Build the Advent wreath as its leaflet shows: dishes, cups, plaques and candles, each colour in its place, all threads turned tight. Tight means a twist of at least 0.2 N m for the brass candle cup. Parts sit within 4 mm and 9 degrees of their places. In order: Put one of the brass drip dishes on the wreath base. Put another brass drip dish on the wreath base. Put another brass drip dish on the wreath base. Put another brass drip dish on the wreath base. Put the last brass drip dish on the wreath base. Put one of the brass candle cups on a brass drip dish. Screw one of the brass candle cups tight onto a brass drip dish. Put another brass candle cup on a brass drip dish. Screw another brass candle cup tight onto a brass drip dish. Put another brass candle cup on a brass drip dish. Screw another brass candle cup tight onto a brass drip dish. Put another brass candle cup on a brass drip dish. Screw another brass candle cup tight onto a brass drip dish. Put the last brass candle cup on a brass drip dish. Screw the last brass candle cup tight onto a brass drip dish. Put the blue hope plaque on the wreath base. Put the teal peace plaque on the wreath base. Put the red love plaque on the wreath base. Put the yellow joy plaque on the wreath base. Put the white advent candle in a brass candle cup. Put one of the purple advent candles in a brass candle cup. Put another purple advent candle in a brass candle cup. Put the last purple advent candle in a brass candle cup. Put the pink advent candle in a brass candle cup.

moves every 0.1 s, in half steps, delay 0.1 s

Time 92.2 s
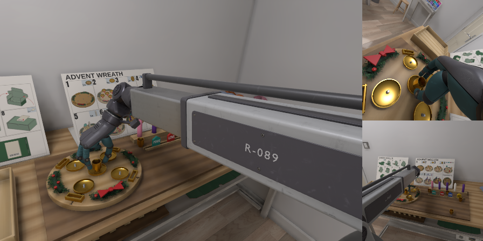C525 R444607383500600502427501431035t515523622i524573623m506573623r491532578l481532570e477551385

R501498503498394499500
R500498504499394497500
R498498503499430497500
R499498502497470498500
hold
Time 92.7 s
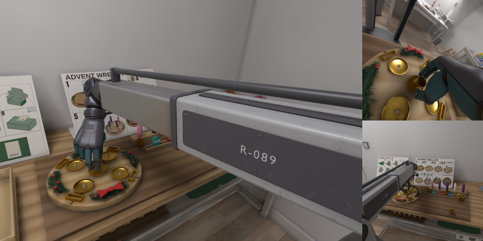C525 R444607384499600501508501400035t515523622i524573623m506573623r491532578l481532570e455552393

hold
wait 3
Rt500503500i500498500m500497500
Rt500506500i500494500m500494500
R502500501502500501500t500510500i500491500m500491500
R502500501502508501500t500504500i500496500m500496500
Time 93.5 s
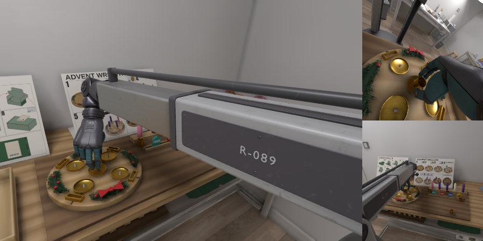C525 R444607383500600499511499401030t515525622i524571623m506570623r491532578l481532570e454552393

R502500501500544500500t500500501m500501500
R502500501500584500500t501503499i500498500m500498499r500499499l501500500
R503500499499604502500t501508497i499496499m500495498r500499496l501499497
R503498499499608502500t502512496i499494499m499493498l502499496
R502498501499608502500r500499496
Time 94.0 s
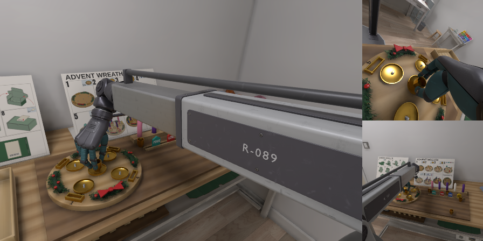C525 R444607383501600500460501408024t515529622i524567623m507568623r491531577l482532570e467552391

R502498501499608502500t502512497i499494499m500493498r500499496l502500496
R503498499501608503500r500499496l502500496
R501498498501610503500r500499496l501500496
R501498498502608501500r500499496l501499496
R500498500502608501500
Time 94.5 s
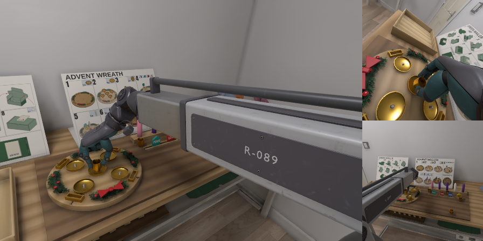C525 R444608383501600499401501484022t514529622i524566623m507567623r491530572l483531563e486551373

R500498500502602501500t503511497r500499496l501500496
R498498499502598501500
R498500499502594501500r500500496
R498500499502592501500m499493498r500500496
R498500499502594501500
